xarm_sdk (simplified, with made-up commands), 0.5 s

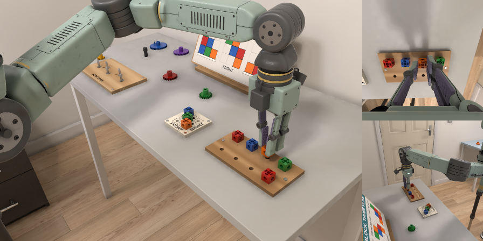R 730 -127 53, 0 0 -100, 19 -98 0, 19. Camera 369 -553 475, 30 78 -55, 91 -41 -8
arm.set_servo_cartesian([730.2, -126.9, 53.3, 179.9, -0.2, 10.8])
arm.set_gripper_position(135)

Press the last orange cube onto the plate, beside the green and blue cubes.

arm.set_servo_cartesian([714.9, -75.8, 83.7, 180.1, 0.1, -28.9])
arm.set_gripper_position(0)
